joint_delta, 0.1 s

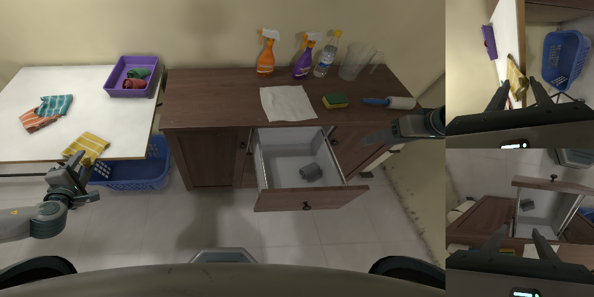R joints 41 90 -52 125 73 -61 -142, 486 -487 941, 36 6 -93, -2 100 6, 70. L joints 33 81 -93 129 -36 -69 31, 476 490 839, 88 23 -41, -40 -10 -91, 55. Torso joints 730. Base. Head 0 56. Camera 124 0 1443, 56 0 -83, 0 -100 0

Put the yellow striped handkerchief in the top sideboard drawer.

L497497499497493496503479 B500500500 E501499
